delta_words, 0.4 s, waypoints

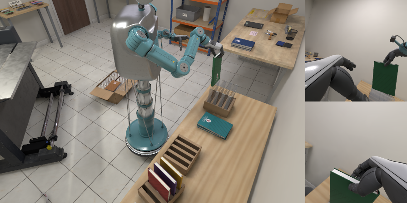R 435 674 1141, 36 92 14, 82 -24 -53, 11, tips 15 34 124, 24 60 125, 6 60 125. L 266 721 1371, 37 41 -83, -91 33 -24, 96, tips 15 12 123, 21 -106 124, 4 -106 125. Base. Camera 1093, -1 70 72, 100 2 0

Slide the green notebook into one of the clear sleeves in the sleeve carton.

R right 19 down 37 near 45 tipaway 17 tipleft 6 close 11t501523491i498488496m500488494 L right 0
